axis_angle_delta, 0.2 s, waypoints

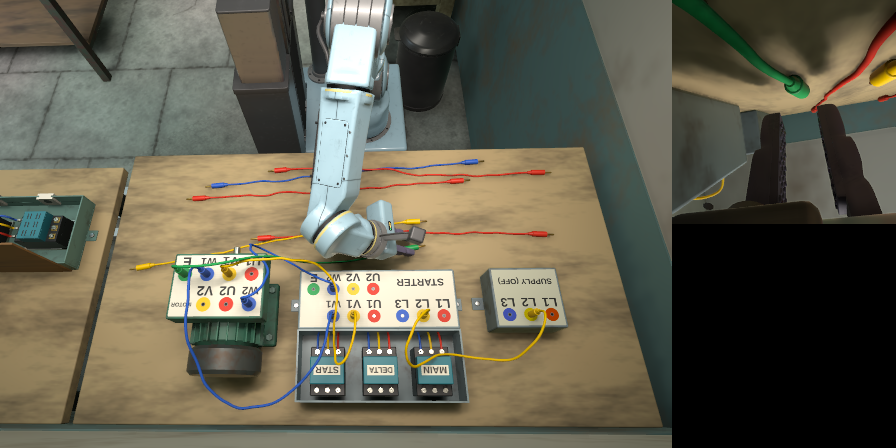R 124 -487 34, 74 3 -68, -4 100 0, 21. Base. Camera 13 -753 779, -3 40 -92, 100 -1 -4

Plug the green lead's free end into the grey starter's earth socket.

position: 0.6 0.2 -1.3; rotation: 0.02 0.07 1.00 0.5
base: 0.0 0.0 0.0
